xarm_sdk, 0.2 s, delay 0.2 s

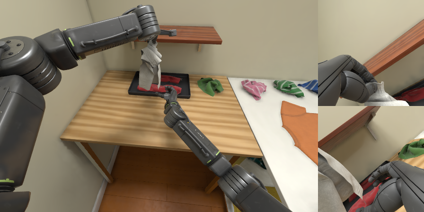R 677 46 1023, 66 73 -19, 74 -67 0, 52, tips 13 7 105, 17 72 105, 3 72 105, -11 72 102, -23 74 92. L 723 87 1242, 48 0 -88, -87 -15 -48, 0, tips 14 -40 101, 16 -48 105, 3 -47 104, -10 -43 102, -23 -45 92. Base. Head 6 45. Camera 136 9 1452, 71 7 -70, 10 -100 0
right.set_servo_cartesian([677.3, 45.8, 1022.6, -179.8, -79.1, 47.8])
right.set_gripper_position(544)
right.move_thumb(12.6, 7.4, 104.9)
right.move_index(17.4, 71.6, 105.3)
right.move_middle(3.2, 71.6, 105.3)
right.move_ring(-10.7, 72.1, 102.1)
right.move_little(-23.5, 74.0, 91.8)
left.set_servo_cartesian([722.6, 87.1, 1242.1, -151.4, -4.2, -82.8])
left.set_gripper_position(0)
left.move_thumb(13.7, -40.2, 101.0)
left.move_index(16.4, -48.1, 105.0)
left.move_middle(3.1, -47.0, 104.2)
left.move_ring(-10.5, -42.6, 102.0)
left.move_little(-22.6, -44.9, 91.8)
base.move(0.0, 0.0, 0.0)
head.move(5.6, 44.6)

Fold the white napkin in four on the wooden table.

right.set_servo_cartesian([707.5, 62.8, 1021.2, -178.8, -79.6, 44.0])
right.set_gripper_position(492)
right.move_thumb(12.6, 9.8, 104.9)
right.move_index(17.4, 70.1, 105.3)
right.move_middle(3.2, 70.5, 105.3)
right.move_ring(-10.8, 71.9, 102.1)
right.move_little(-23.5, 73.5, 91.8)
left.set_servo_cartesian([722.5, 87.0, 1242.2, -151.3, -4.2, -82.9])
left.move_thumb(16.2, -58.3, 90.8)
left.move_index(16.5, -32.2, 98.1)
left.move_middle(4.3, -41.6, 101.8)
left.move_ring(-10.5, -43.4, 102.0)
left.move_little(-22.6, -44.8, 91.8)
base.move(0.2, 0.0, 0.0)
head.move(5.6, 44.8)
